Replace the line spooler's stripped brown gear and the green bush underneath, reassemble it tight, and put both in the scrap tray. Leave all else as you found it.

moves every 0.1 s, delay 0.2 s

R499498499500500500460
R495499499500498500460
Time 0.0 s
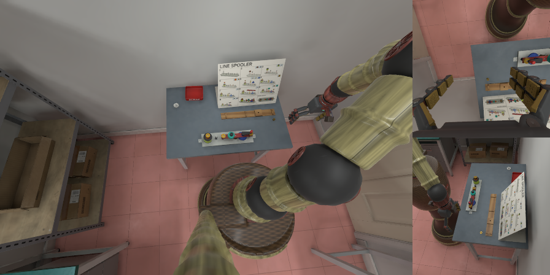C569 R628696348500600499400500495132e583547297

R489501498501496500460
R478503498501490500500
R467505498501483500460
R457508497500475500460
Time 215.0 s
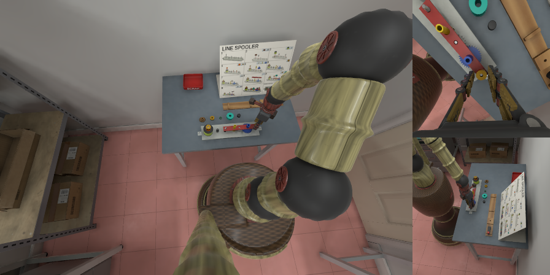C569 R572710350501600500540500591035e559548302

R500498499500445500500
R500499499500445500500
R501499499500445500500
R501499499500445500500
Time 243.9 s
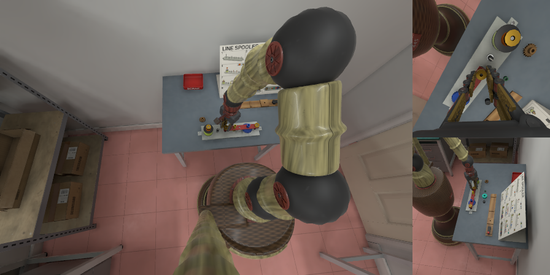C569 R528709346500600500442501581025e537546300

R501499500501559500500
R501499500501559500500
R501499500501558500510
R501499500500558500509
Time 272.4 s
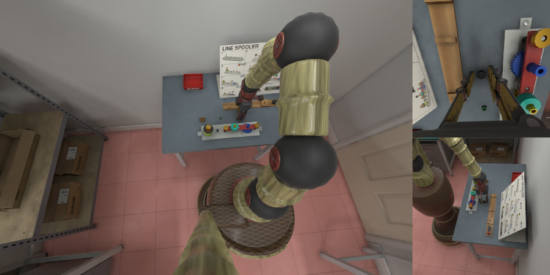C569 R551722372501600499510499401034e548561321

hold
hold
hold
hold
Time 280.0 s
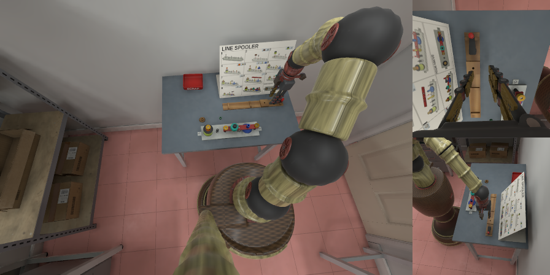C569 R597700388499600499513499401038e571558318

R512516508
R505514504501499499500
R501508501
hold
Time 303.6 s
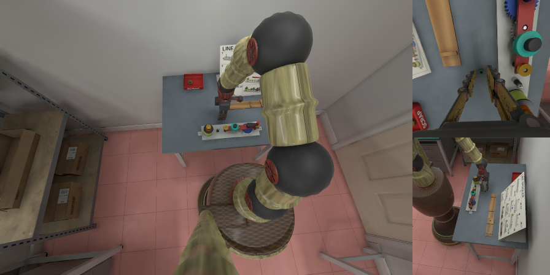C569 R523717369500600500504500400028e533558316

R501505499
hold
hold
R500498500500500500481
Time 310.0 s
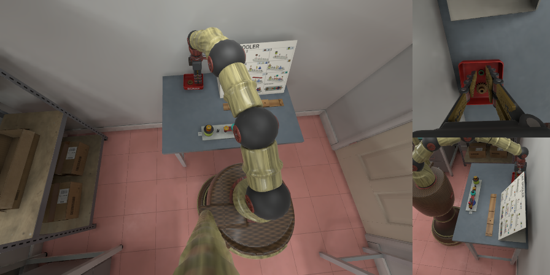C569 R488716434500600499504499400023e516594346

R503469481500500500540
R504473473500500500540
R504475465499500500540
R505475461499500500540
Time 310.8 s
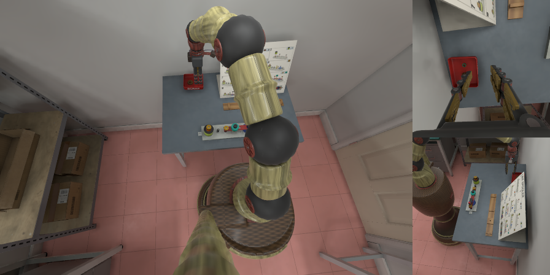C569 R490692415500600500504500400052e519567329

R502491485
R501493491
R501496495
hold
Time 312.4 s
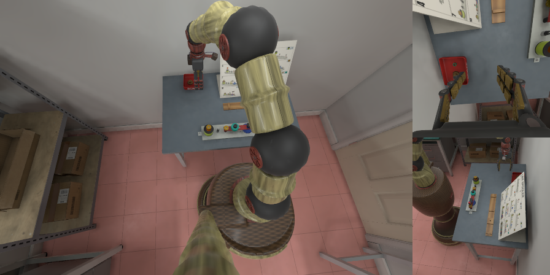C569 R490686405500600499504499400080e521559322

done
